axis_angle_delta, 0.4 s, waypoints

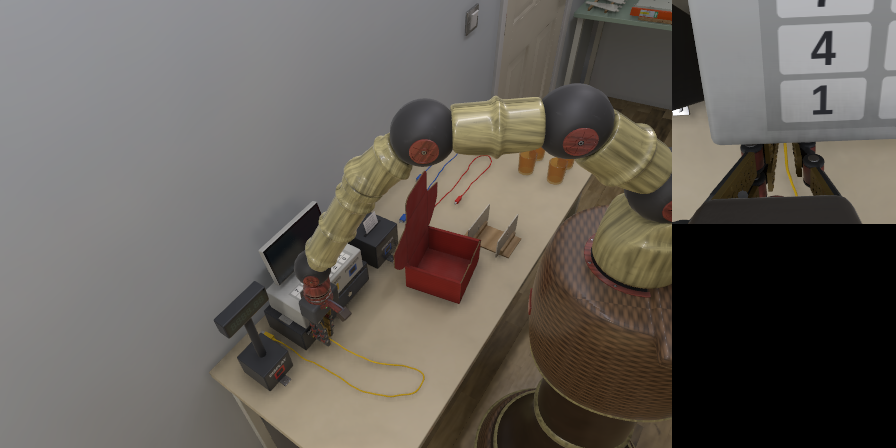R 683 131 871, 5 -2 -100, -35 -94 0, 14. Base. Camera 304 757 1954, 31 -65 -69, -94 -30 -13

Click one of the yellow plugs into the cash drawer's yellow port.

position: 1.5 -0.5 0.2; rotation: -0.08 -1.00 0.00 1.5; gripper: 0.0
base: 0.0 0.0 0.0
